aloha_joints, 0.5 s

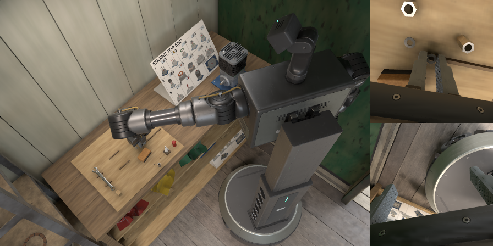R joints 17 28 -123 57 0 -25 -136, 106 -323 537, 0 0 -100, -97 26 0, 110. L joints 74 82 -122 92 -42 -4 -50, 301 622 879, 1 0 -100, 51 -86 0, 15. Torso joints 891. Base. Camera -534 481 2332, 52 -7 -85, -27 -96 -9
[1.287, 1.425, -2.123, 1.600, -0.734, -0.066, -0.881, 0.13, 0.297, 0.482, -2.147, 0.997, -0.005, -0.437, -2.373, 1.00, 0.891, 0.000, 0.000, 0.000]

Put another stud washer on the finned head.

[1.414, 1.448, -2.011, 1.790, -1.007, -0.152, -0.710, 0.10, 0.298, 0.482, -2.147, 0.996, -0.008, -0.435, -2.373, 1.00, 0.891, 0.000, 0.000, 0.000]
